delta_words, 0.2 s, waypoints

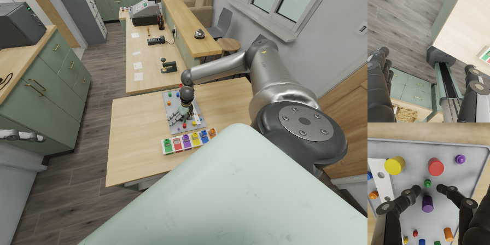R 8 674 463, -5 100 -2, -93 -5 -37, 26, tips 0 -23 145, 23 102 129, 0 21 146, -23 102 129. L -481 325 108, 0 100 0, 79 0 62, 126, tips 0 76 145, 23 -74 147, 0 -74 147, -23 -74 147. Base. Head -38 57. Camera 1578, 0 84 54, 100 0 0

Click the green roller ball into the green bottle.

R down 18 away 2 tipaway 0 open 1t500500500i500499500m500499500r500499501 L right 0 B500500500
